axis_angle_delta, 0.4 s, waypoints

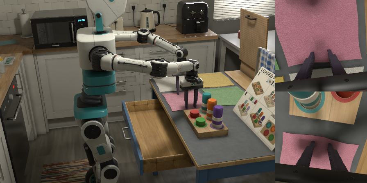R 565 -196 877, 0 0 -100, -100 -2 0, 42. L 568 0 877, 0 -10 -100, -100 -2 0, 42. Base. Camera 3 -1851 1776, 13 90 -42, 99 -16 -3

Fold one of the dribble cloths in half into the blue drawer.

right position: 0.1 0.0 -0.3; rotation: 0.84 -0.54 0.07 0.1; gripper: 4.2
left position: -0.1 0.0 -0.3; rotation: -0.98 0.18 0.02 0.5
base: 0.0 0.0 0.0
